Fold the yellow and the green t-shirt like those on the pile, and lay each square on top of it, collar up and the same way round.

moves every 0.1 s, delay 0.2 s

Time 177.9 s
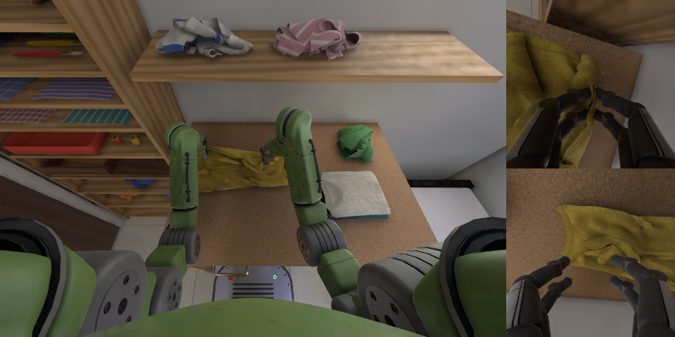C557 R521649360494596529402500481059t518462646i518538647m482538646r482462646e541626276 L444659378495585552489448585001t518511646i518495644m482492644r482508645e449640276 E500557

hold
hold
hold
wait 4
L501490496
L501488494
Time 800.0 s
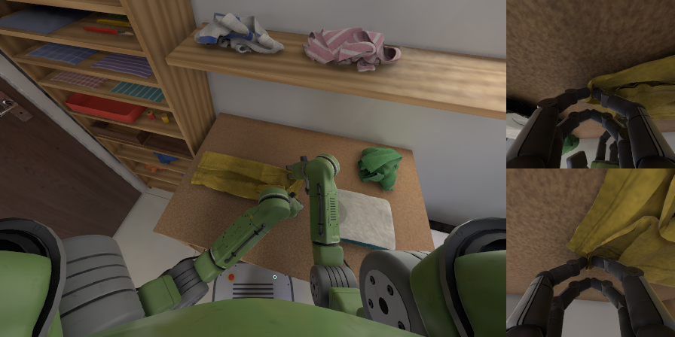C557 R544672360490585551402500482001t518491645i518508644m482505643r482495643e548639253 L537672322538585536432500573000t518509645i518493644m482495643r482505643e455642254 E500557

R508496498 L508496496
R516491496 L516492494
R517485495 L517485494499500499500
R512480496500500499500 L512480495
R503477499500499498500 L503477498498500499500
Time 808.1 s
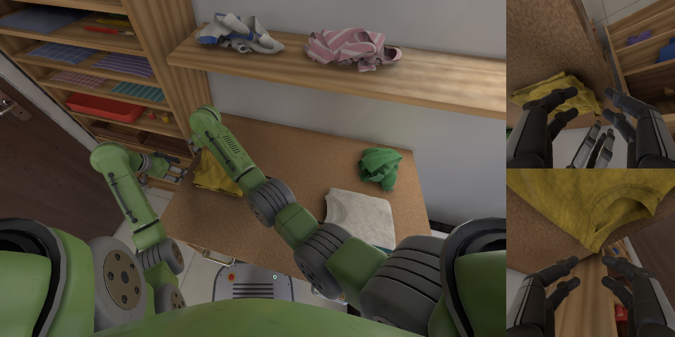C557 R446654382469587538422500438035t519475647i518525647m482525647r482475647e512613297 L425656350534586539426499567040t519528647i518472647m482472647r482528647e440635265 E500557

R525493488499496499500 L497492489499501501500t500502500i500497500m500497500r500502500
R528495487499496499500t500497500i500503500m500503500r500497500 L497493490t500502500r500502500
R530496486499496499500 L498493491t500502500i500498500m500497500r500502500
R533496486499495499500t500497500i500503500m500503500r500497500 L499495491499501500500t500502500i500498500r500502500
R536496485499495499500 L498494490t500502500i500498500m500498500r500503500
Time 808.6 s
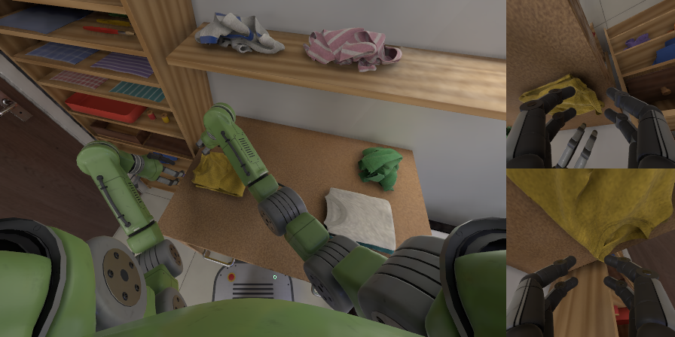C557 R458651377468588535427501432042t519471647i518529647m482529647r482471647e520618292 L423652345534586538427499568046t519531647i518469647m482469647r482531647e440632264 E500557

R539497483499496499500t500497500i500503500m500503500r500497500 L499495490t500502500i500498500m500498500
R541497481498496499500 L500495491499501501500t500502500i500498500m500498500r500502500
R544498480498496499500t500497500i500503500m500503500r500497500 L501496491t500502500i500498500m500497500r500502500
R544498481499496499500 L502497492t500503500i500497500r500502500
R538499484499496499500t500498500i500503500m500503500r500497500 L502498493t500502500i500498500r500502500
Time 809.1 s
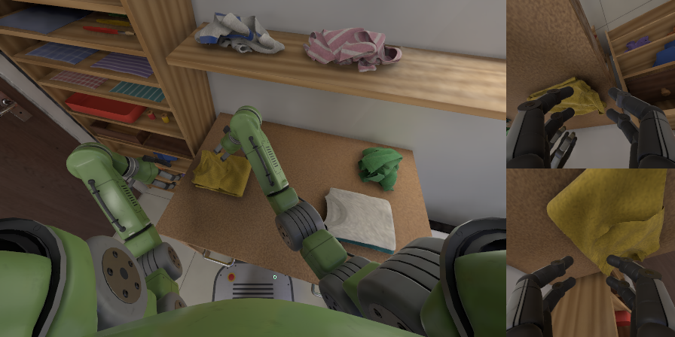C557 R478649368467589531432501426049t519467647i518532647m482533647r482468647e532623283 L422650341534587536428500569052t519534647i518466647m482466647r482534647e441630262 E500557

R531499487t500498500 L502498494t500502500i500498500m500498500r500502500
R527500488499498500500r500498500e511509492 L501498495e503494496
R526500488499498499500t500498500i500502500m500502500r500498500e510510493 L501499496499501501500i500498500r500502500
R527500488499497499500 L502499496t500501500m500499500
R528499488t500498500i500502500m500502500r500498500 L503499496m500498500r500502500
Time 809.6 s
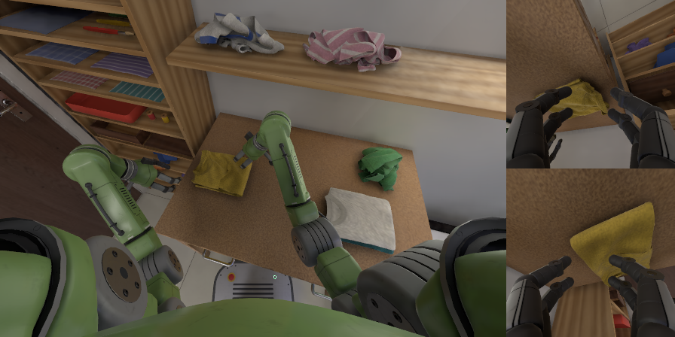C557 R495649360465589529437500423055t519464647i518535647m482536647r482464647e540627276 L423649338534587535428500569057t519537647i518464647m482464647r482536647e442628260 E500557

R529499487499498500500 L502499496t500501500i500499500
R527500488499498499500 L502499496m500499500
R517500493
R506500497 L501499498
hold
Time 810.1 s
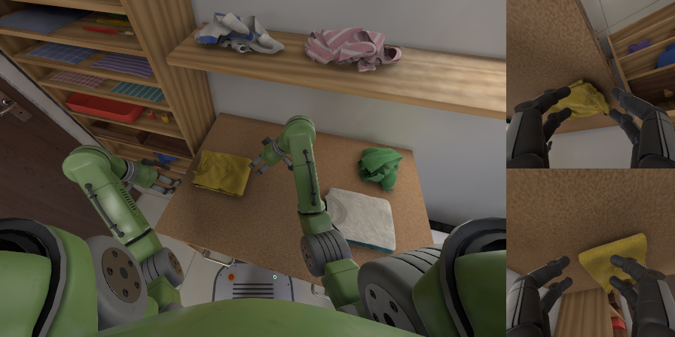C557 R509649354465590527440500420059t519462647i518537647m482537647r482463647e544628271 L423649336533588535428500570059t519537647i518463647m482462647r482538647e443628259 E500557

hold
hold
hold
hold
hold
hold
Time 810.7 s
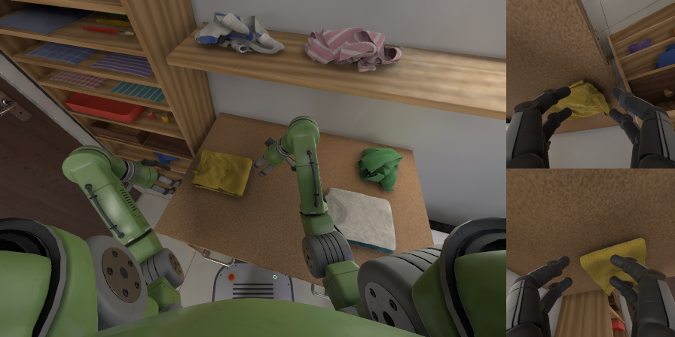C557 R509649354466590526440500420059t519462647i518537647m482537647r482463647e544628271 L423648336533588535428500570059t519538647i518462647m482462647r482538647e443628258 E500557

R493500504500499501500t500501500 L504499500499494500500r500499500
R485500509500497501500i500499500m500499500r500501500 L508499500497488501500t500499500i500501500m500501500
R482499511500497500500 L510499501497485501500
R482500511501497500500 L511500501497484501500
R483500510501497501500t500501500 L510500501497484501500t500496499i500506499m500506499r500494499
R483500510501497501500 L510500501497485501500t500499500i500501500m500501500r500499500
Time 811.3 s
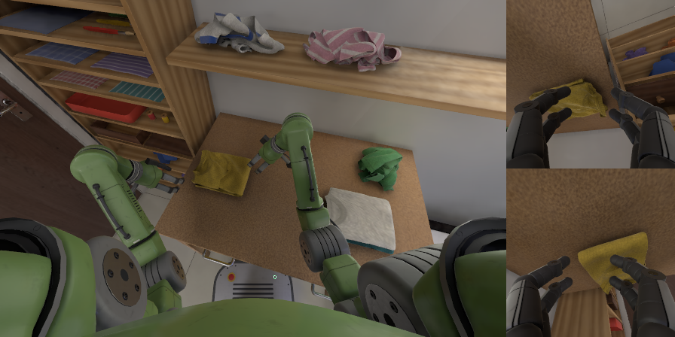C557 R503649358464590525442500418058t519463647i518537647m482537647r482463647e542627276 L426648337526589536417501556058t519537647i518463647m482463647r482537647e445630256 E500557

R483500509t500504500i500493499m500494499r500506500 L510500501497485501500
R484500509501498500500t500502500i500499500m500498500r500502500 L510500501497484501500i500499500m500499500r500501500
R485501509501497501500 L510500502497484501500
R485500509500497501500i500501500m500501500 L510500502497485501500t500499500i500501500m500501500r500499500
R485501509500497501500 L510500501497485500500t500495499i500506499m500506499r500494499
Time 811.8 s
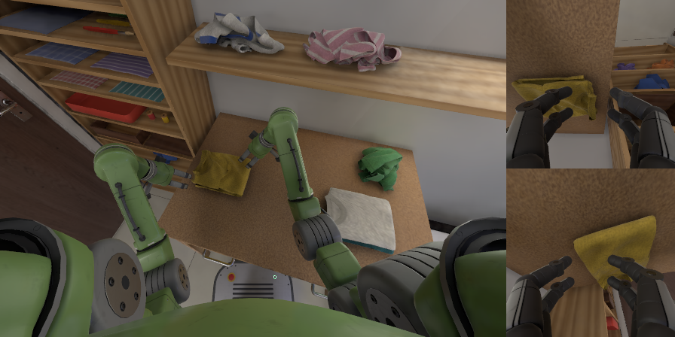C557 R494649364462590524447500415052t519465647i518534647m482534647r482466647e538625282 L431649338514592537405502530055t519536647i518465646m482465646r482536646e448630253 E500557

R485500509501497501500t500501500r500501500 L509501501497485500500t500498500i500501500m500501500r500499500
R487501507501497500500 L509501501497485501500t500497500i500505500m500505500r500495500
R487500507501498500500i500499500m500499500 L510501501497485501500t500501501i500499501m500499501r500501501
R488501507501498501500 L510501501497485501500t500501500
R488501507501497501500 L509500501497484501500t500501500
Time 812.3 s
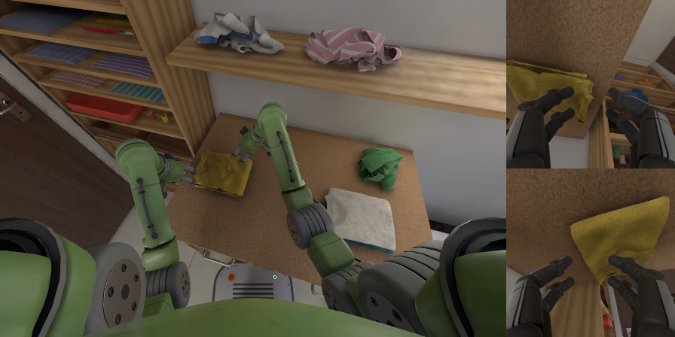C557 R486650369461589522452500412052t519466647i518534647m482534647r482466647e534623288 L436650339501594533400502499048t519532647i518469646m482469646r482531646e449629252 E500557

R489502506500497501500t500501500m500499500r500501500 L509501501497484500500
R489501506500498501500i500499500 L509501502498485499500t500499500
R489501506500498501500t500504499i500494499m500494499r500506499 L509502501498485498500
R490501506500498501500t500501500i500499500m500499500r500501500 L509502501498485496500i500501500m500501500r500499500
R490502505499498501500 L508502501498485496500
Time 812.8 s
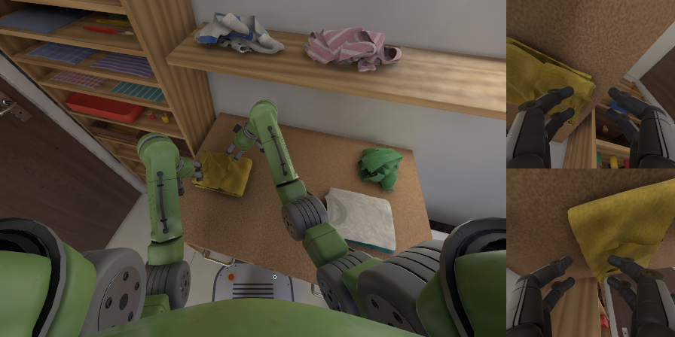C557 R480651372458589520455499410050t519467647i518533647m482533647r482467647e532621293 L440651340493596528404501473050t519533647i518467647m482467647r482533647e449626254 E500557

R490502505499498501500 L508502501498485496500
R490502505499498501500 L508503501498485495500
R491502505499498501500t500501500m500499500 L508504501498485495500t500499500i500501500m500501500r500499500
R491503505499498501500 L508504501498485496500
R491503505499498501500i500499500r500501500 L509504501498485496500i500502500m500501500r500499500
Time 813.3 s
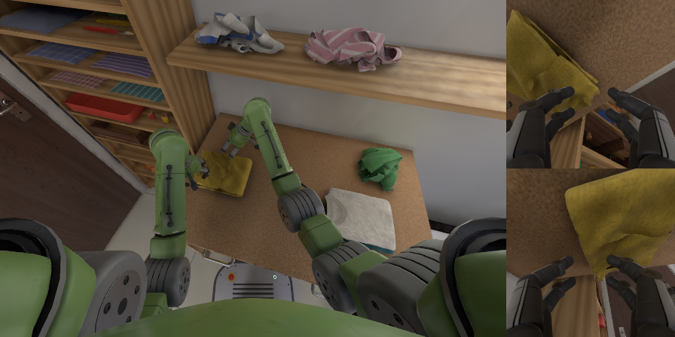C557 R473653376456589516459496409048t519468647i518532647m482532647r482468647e529619297 L444653341494597521417507445048t519532647i518468647m482468647r482532647e450623257 E500557

R491504504499498501500 L509505501498486495500i500500499
R492503504499498501500t500501500m500499500 L508505501498485495500t500499500i500501500m500501500r500499500
R492503504499498501500 L507505500498485496500i500499500
R493504503499499501500 L508505500498485496500
R493504503499499501500 L508506500498485496500
